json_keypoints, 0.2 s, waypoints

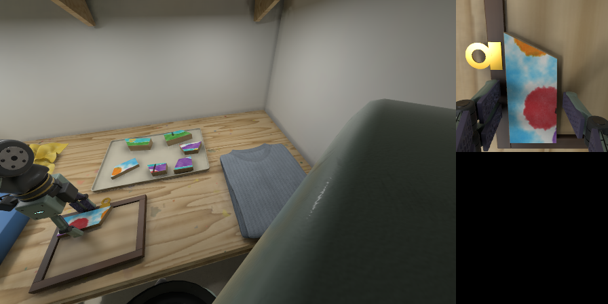R 657 72 35, 0 0 -100, -87 49 0, 66. Base. Camera 212 -61 489, 49 -53 -69, -73 -68 0
{"arm": {"points": [657.4, 72.6, 154.7, 694.8, 51.2, 34.7, 619.6, 93.5, 34.7]}, "base": [0.0, 0.0, 0.000]}

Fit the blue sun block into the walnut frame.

{"arm": {"points": [657.4, 71.5, 168.6, 695.0, 49.9, 48.6, 619.8, 92.3, 48.5]}, "base": [0.0, 0.1, 0.000]}
